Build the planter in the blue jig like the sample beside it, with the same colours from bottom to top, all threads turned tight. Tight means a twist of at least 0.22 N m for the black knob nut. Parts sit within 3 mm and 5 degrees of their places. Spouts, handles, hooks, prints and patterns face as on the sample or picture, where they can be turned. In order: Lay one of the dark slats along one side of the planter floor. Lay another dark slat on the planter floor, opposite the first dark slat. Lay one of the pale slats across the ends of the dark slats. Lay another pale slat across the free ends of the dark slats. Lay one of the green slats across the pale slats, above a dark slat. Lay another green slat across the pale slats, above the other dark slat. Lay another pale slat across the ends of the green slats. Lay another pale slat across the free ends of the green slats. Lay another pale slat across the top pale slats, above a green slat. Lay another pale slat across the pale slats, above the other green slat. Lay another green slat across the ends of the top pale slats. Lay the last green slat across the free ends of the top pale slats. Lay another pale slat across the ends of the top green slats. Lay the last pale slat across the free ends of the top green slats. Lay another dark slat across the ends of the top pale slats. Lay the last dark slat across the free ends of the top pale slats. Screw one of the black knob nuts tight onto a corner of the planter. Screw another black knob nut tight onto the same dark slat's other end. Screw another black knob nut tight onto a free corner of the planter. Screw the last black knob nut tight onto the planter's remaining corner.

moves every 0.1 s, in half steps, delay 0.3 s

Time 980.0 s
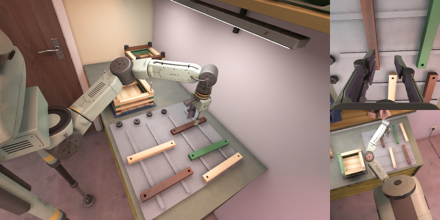C544 R551637377499600500544500410038e466591400

R566538441e559522443
R557530451e550516447
R543522464
R527516477
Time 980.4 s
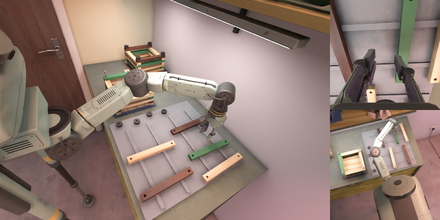C544 R567646363499600500544501410038e481597388

R514508490
R505502496
hold
hold
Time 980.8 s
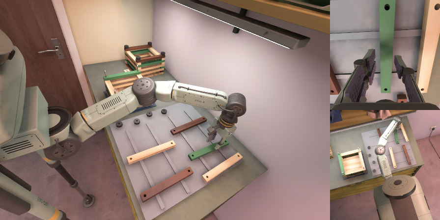C544 R573650357499600500544501410038e487599381

hold
R500504500
R500512500
R499524502
R499534502
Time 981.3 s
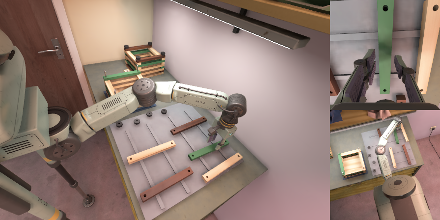C544 R574650357500600500544500410038e487600381

R500538500
R500538500
R500530500e499508504
R500518500
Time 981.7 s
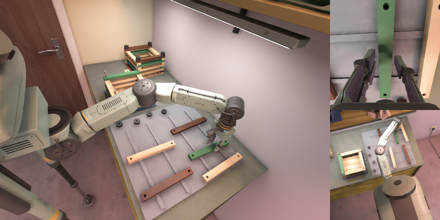C544 R573655357500600500544500410038e487603383

hold
hold
R500500500500500500482
hold
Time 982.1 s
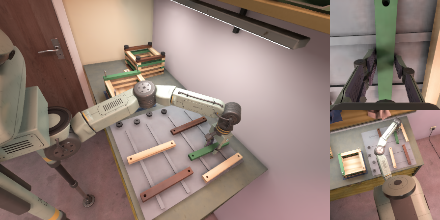C544 R573661357500600500544500410038e487604383

R500502500
hold
hold
hold
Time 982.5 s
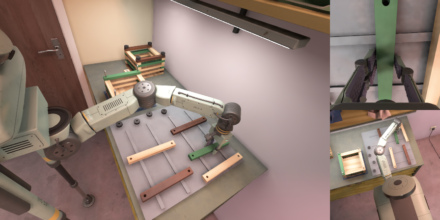C544 R573661357500600500544500410030e487604384

hold
hold
R500492500
R500478500
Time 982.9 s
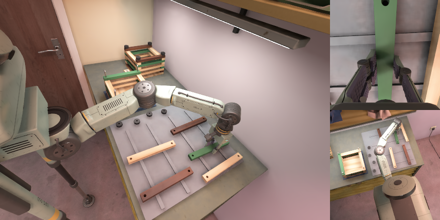C544 R573661357500600500544500410029e487604384

R499454502
R491438506
R464436524e468462527
R438444543e443458553
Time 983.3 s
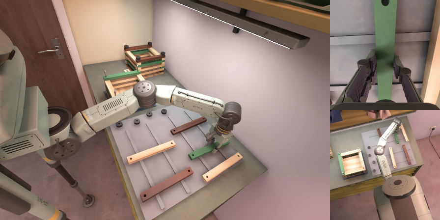C544 R573658357500600500544500410029e487602383

R420452555e426464568
R413458558499498502500e418470568
R408458561e415472563
R410460560499498502500e416474554
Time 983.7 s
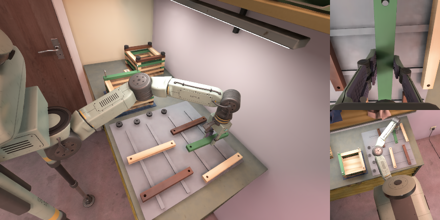C544 R564645364501600501544500410029e476594392

R411460561e412476549
R412460559e415480542
R411460561499498502500e412480535
R412460559e413482529
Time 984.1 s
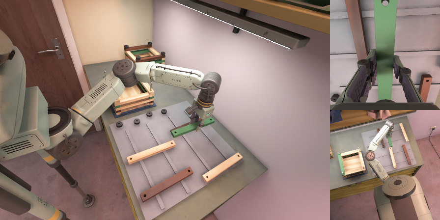C544 R546636376501600500545500411029e458589405

R412460559e414486524
R408460562501498503500e412488520
R410462560e412490516
R411462561e416492511
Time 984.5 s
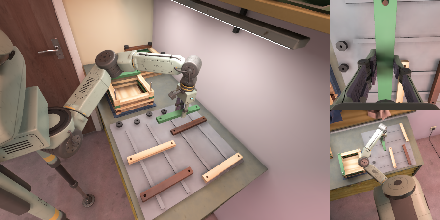C544 R527627389501600500546500411029e438585412

R410464563499498502500e413496507
R410470560e417502505
R408480561e416508504
R407488563e418512500
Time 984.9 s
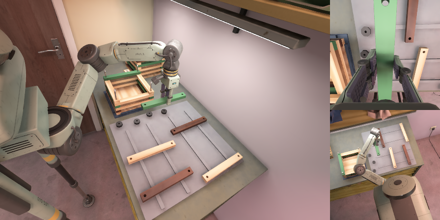C544 R508619402501600500547500412029e419583414

R406498565501498503500e416518499
R411504561e425520498
R424508553e434520494
R438508543e447518493
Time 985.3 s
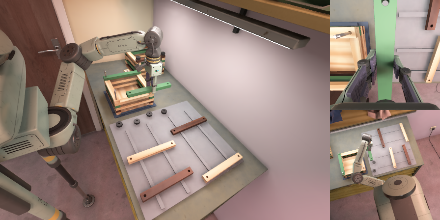C544 R488615416501600500547500412029e401586415

R459506528500498500500
R473502518
hold
hold
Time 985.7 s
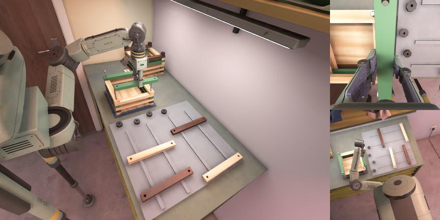C544 R473617426500600500548500412029e389590414

R500500500
hold
hold
hold
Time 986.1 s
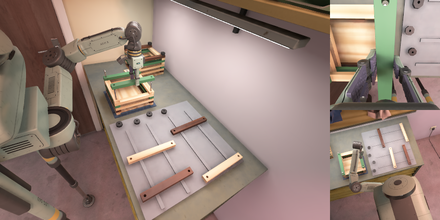C544 R470617428500600500549500413029e388590414

R500508500
R500516500
R500522500
R500526500
R500540500e488508499
R500552500e482492491
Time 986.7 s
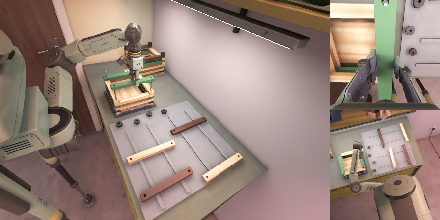C544 R470619428500600500549500413029e387592414

R500558500e483498493
R498554499e487514501
R500542500e492518504
R500526500e496512502
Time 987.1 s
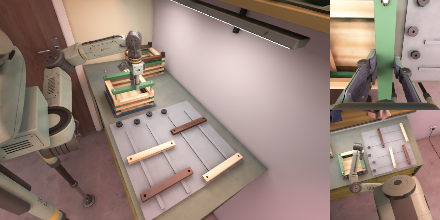C544 R470628428500600500549500413029e384593413

hold
R500502500
hold
hold
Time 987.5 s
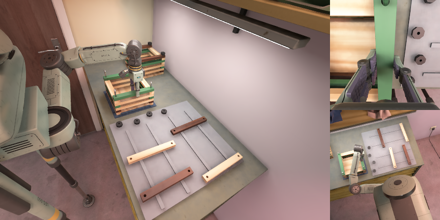C544 R470636428500600500549500413029e383595414

R500502500500502500510
R500502500500502500509
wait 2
R500494500
R500486500
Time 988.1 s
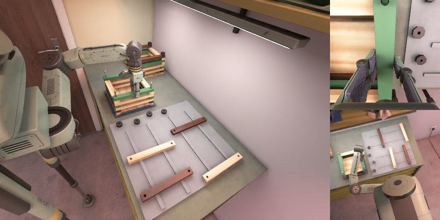C544 R470637428500600500548500412038e383596414

R500468500
R500448500
R502428497e514462490
R505412489e521458490
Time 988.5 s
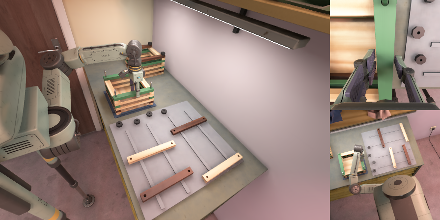C544 R470635428500600500548500412038e383594414

R513420466e528468494
R527446434e532478499
R537478412e534490506
R540506404500502500500e534492506
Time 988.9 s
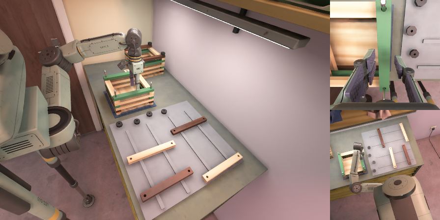C544 R471618426500600500548500412038e388587412

R538528403e533494505
R539542406e533496505
R537552409497502501500e536498507
R536556411e542496506
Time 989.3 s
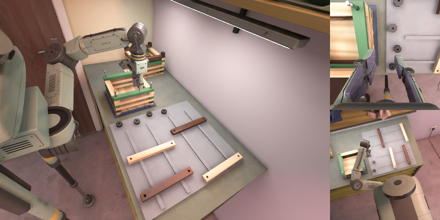C544 R479615407500600501547501412038e395584413

R536556413498502499500e548500508
R535556415e564524519
R537558412498502499500e574528518
R536556413e582530514
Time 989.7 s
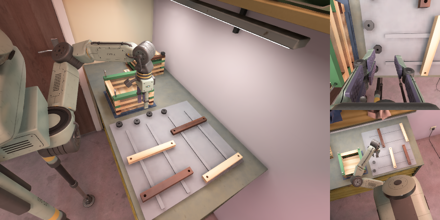C544 R487625388500600500546501411038e404583414

R534554412e587532510
R535554415498502499500
R532550420
R526540436e574524494
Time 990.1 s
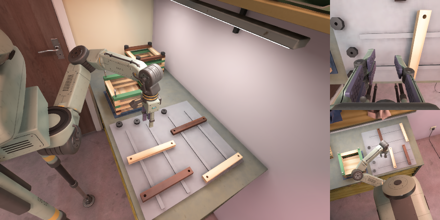C544 R494637369500600500545501411038e421590417

R519530453e560538499
R513520470
R507510483500502500500
hold
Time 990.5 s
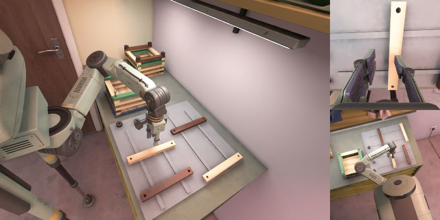C544 R500647353500600500545500411038e437594416

hold
R501500503
hold
R500504500
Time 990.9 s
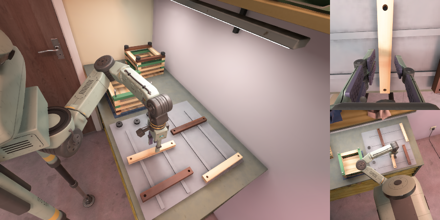C544 R502649350499600500544500410038e440595416

R500508500
R500518500
R500530500
R500538500
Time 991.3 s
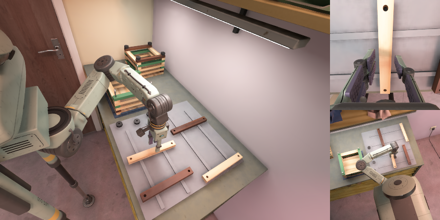C544 R502650350500600500544500410038e440596416

R500538500
R500532500
R500522500
R500512500
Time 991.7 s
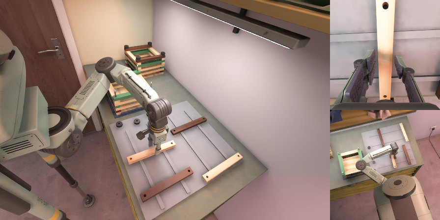C544 R502657350500600500544500410038e441599417

hold
hold
R500500500500500500482
hold
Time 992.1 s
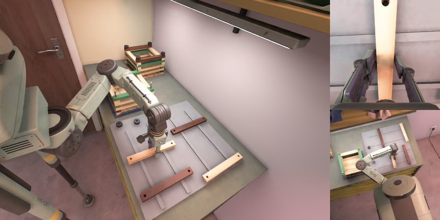C544 R502661350500600500544500410038e441601417

R499502502
hold
hold
hold
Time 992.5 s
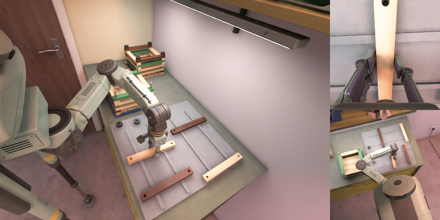C544 R502661350500600500544500410030e441601417

hold
hold
hold
hold
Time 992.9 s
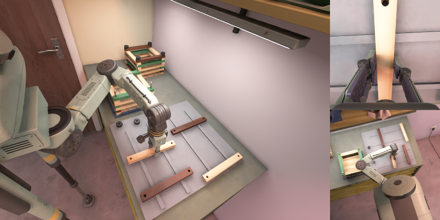C544 R502661350500600500544500410029e441601417

R500492500
R500478500
R502456501e493476496
R500438507500502500500e487468494
R494428530500514500500
R489424553500526500500
